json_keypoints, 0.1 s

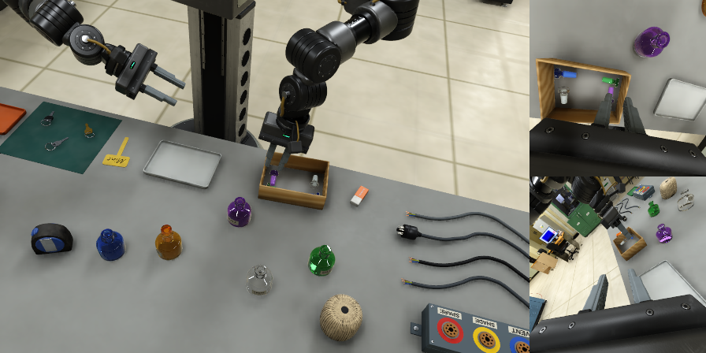R 480 219 991, -25 88 -41, 91 6 -41, 36. L 475 482 891, 10 -14 -99, 24 -96 16, 21. Camera 1121 701 1613, -62 -23 -75, -43 90 8
{"right": {"points": [509.3, 114.3, 1040.3, 454.2, 217.7, 1002.2, 505.1, 221.1, 979.1]}, "left": {"points": [462.8, 498.4, 1009.6, 479.6, 462.1, 894.7, 469.7, 501.0, 888.1]}}

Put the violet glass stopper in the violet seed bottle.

{"right": {"points": [510.9, 114.3, 1039.8, 455.4, 217.6, 1002.1, 506.2, 221.2, 978.8]}, "left": {"points": [456.3, 504.5, 994.0, 467.2, 468.9, 878.1, 455.6, 507.5, 872.3]}}
